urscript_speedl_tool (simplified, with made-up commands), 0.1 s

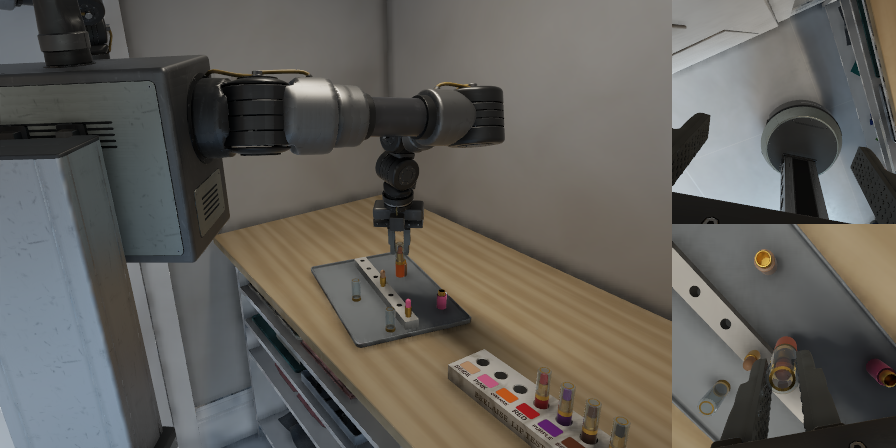R 121 552 1187, 4 98 17, 98 0 -21, 21. L -579 240 1363, 0 100 0, 99 0 -11, 110. Camera 675, -2 38 93, 100 5 0

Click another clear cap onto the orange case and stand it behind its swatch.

right: speedl(in_tool([-0.140, 0.177, -0.063, 0.00, 0.00, 0.00]), a=5)
right: rq_move(255)
left: speedl(in_tool([0.000, 0.001, 0.000, 0.00, 0.00, 0.00]), a=5)
left: rq_move(0)
